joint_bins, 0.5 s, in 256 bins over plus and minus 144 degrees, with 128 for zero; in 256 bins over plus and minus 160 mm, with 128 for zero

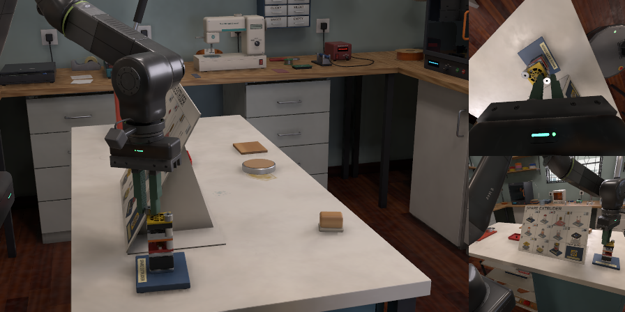R joints 36 49 66 0 66 -101, 503 -407 127, 0 0 -100, -90 43 0, 14. Torso joints 444. Base. Camera 504 -1413 519, 14 95 -29, 99 -15 -2

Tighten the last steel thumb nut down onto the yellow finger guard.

128 128 128 128 128 185 23 128 128 128 128
